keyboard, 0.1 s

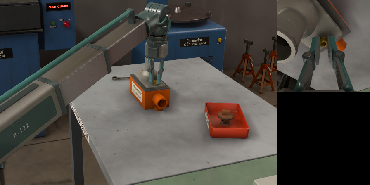R 67 532 1336, 0 100 0, 94 0 -33, 13. Base. Camera 635, 1 40 92, 100 -2 0

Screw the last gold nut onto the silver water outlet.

> x13
